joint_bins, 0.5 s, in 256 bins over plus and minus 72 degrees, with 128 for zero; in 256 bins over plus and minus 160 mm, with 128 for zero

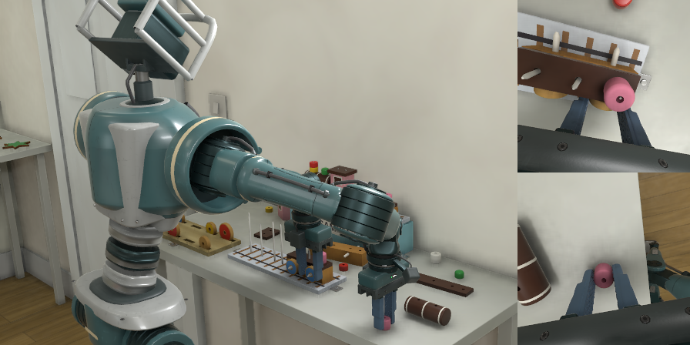R joints 67 79 -96 116 -108 67 -54, 339 -363 19, -1 0 -100, -100 -10 1, 25. L joints 64 -4 -89 86 63 -91 95, 355 -111 39, 2 -1 -100, 10 -100 1, 38. Torso joints 430. Base. Camera -650 -1330 762, 56 78 -29, 80 -60 -6

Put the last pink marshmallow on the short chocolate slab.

128 128 128 128 128 128 128 53 128 128 128 128 128 128 128 115 128 128 128 128
